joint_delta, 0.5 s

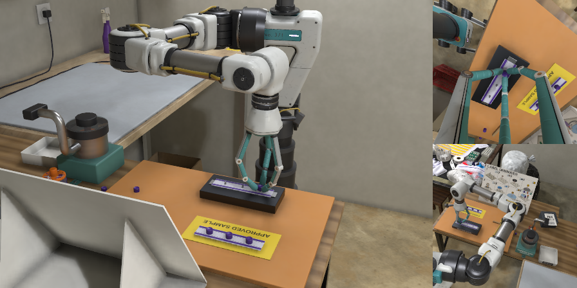R joints 97 25 -91 95 -88 90 -101, 497 10 57, 0 0 -100, 99 -15 0, 11, tips 0 -12 199, 10 6 199, -11 6 199. Torso joints 303. Camera 1480 133 628, -88 -21 -42, -23 97 0

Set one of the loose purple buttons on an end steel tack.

R498501499501498498500489t500502500i497498499m503499499
